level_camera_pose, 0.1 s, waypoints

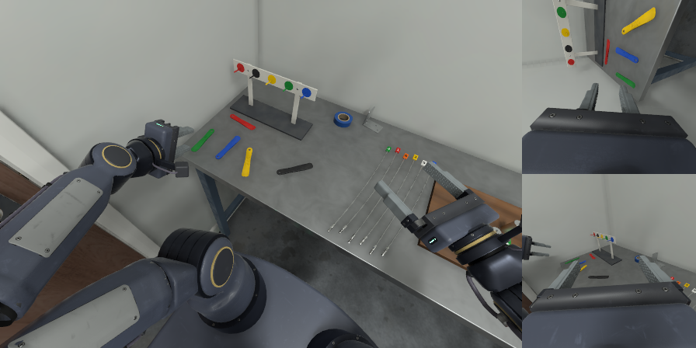R 271 357 235, -39 7 92, 92 5 39, 110. L -186 426 397, 29 53 79, -30 84 -45, 38. Camera 579, 0 82 57, 100 0 0
R568589309461507592592505539110 L454606349529553579470584455038

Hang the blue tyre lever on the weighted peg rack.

L456610353525559577449576459038
